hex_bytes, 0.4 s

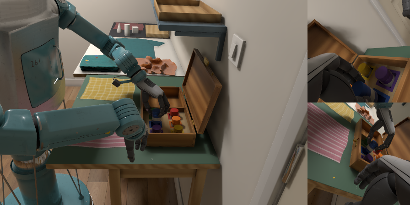R -31 503 565, 0 100 0, 32 0 95, 39, tips 15 20 124, 21 74 125, 4 75 125. L 32 501 788, 16 98 -7, -89 18 42, 26, tips 15 -27 124, 21 -67 125, 4 -69 125. Base. Camera 583, 2 50 87, 100 -5 0

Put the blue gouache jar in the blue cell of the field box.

8008008008008008009758008008008008008008008008008008128437E57F7803E24800800800800800800800800800800800800
